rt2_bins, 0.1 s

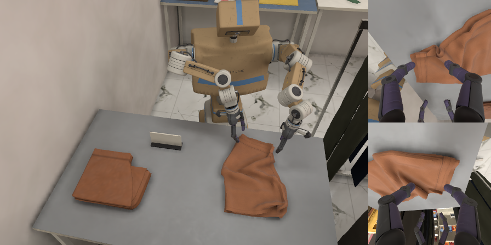R 452 -3 127, 16 30 -94, -89 46 0, 62, tips 0 -39 146, 0 39 147. L 521 167 127, -6 -12 -99, 89 -46 0, 62, tips 0 40 146, 0 -39 147. Base. Camera 1313 -245 1177, -67 -1 -74, 2 100 -4

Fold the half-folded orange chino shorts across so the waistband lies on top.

0 128 128 128 128 128 128 129 128 128 128 128 128 128 128 128 128 128 128 128 128 128 128 128 128 128 128 124 146 124
